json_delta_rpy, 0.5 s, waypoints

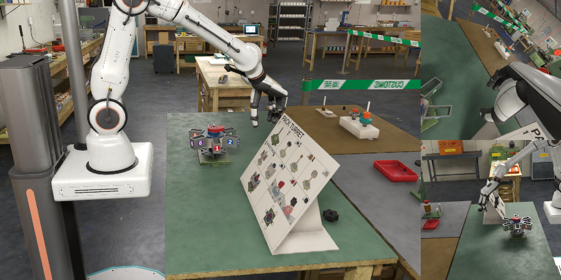R 621 171 1057, 0 -1 -100, 84 54 -1, 70, tips 22 21 177, 34 111 178, 9 112 178, -14 57 94, -30 56 85. Base. Camera 269 -1055 1489, 11 92 -38, 99 -11 1

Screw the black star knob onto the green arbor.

{"arm": {"position": {"x": 72.9, "y": -48.6, "z": -15.6}, "rotation": {"roll": -0.3, "pitch": -0.6, "yaw": -33.5}, "thumb": {"thumb_x": 0.0, "thumb_y": -0.4, "thumb_z": 0.0}, "index": {"index_x": 0.0, "index_y": -0.1, "index_z": 0.0}, "middle": {"middle_x": 0.0, "middle_y": 0.1, "middle_z": 0.0}, "ring": {"ring_x": 0.0, "ring_y": 0.0, "ring_z": 0.1}, "little": {"little_x": 0.3, "little_y": 0.2, "little_z": 0.0}}}
